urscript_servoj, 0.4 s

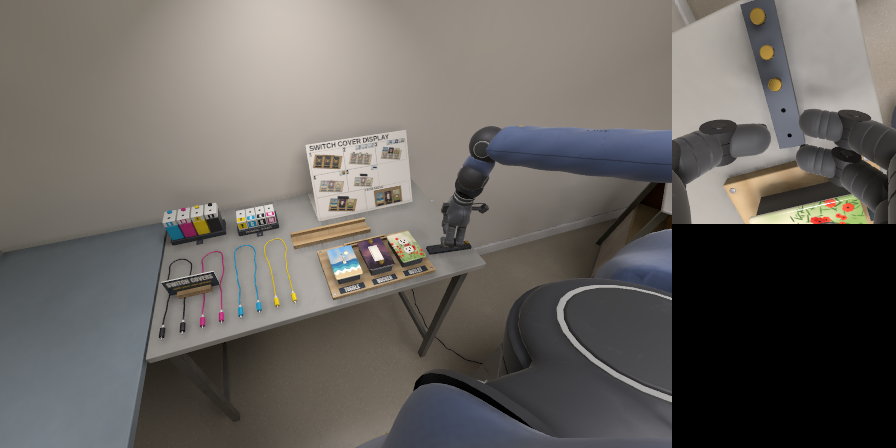R joints 72 93 -89 109 -70 -9 -37, 501 -735 935, 7 -6 -100, -78 62 -9, 19, tips 0 -22 159, 15 20 160, -15 21 160. Torso joints 817. Base. Head -32 43. Camera 124 -55 1638, 62 -38 -69, -53 -85 0
servoj([1.2627, 1.6263, -1.5611, 1.8944, -1.2268, -0.1581, -0.6430])
rq_move(222)
set_thumb([0.000, -0.022, 0.159])
set_index([0.015, 0.020, 0.160])
set_middle([-0.015, 0.021, 0.160])
set_torso([0.817])
set_base([0.000, 0.000, 0.0000])
set_head([-0.5572, 0.7503])

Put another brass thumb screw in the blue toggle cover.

servoj([1.2259, 1.5948, -1.5660, 1.7797, -1.2250, -0.0737, -0.9884])
rq_move(223)
set_base([0.000, 0.000, 0.0002])
